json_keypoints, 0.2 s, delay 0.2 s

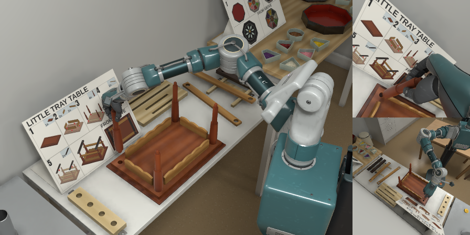R 684 -231 257, 0 0 -100, 94 -35 0, 13, tips 15 32 125, 21 59 126, 4 59 125, -10 40 66, -21 39 60. Base. Camera 66 808 1308, 26 -70 -66, -94 -35 1
{"arm": {"points": [684.6, -231.0, 377.2, 668.9, -225.5, 257.2, 699.5, -237.0, 257.1], "thumb": [15.1, 31.6, 124.6], "index": [20.6, 59.5, 125.8], "middle": [4.1, 59.2, 125.3], "ring": [-9.8, 40.1, 66.3], "little": [-21.3, 39.0, 59.5]}, "base": [0.0, 0.0, 0.000]}

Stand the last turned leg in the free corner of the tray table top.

{"arm": {"points": [686.4, -230.8, 346.5, 676.6, -227.5, 226.5, 695.3, -234.5, 226.5], "thumb": [14.9, 40.6, 122.1], "index": [20.3, 55.2, 124.5], "middle": [4.4, 55.4, 123.8], "ring": [-10.3, 40.1, 66.1], "little": [-20.6, 39.1, 59.5]}}
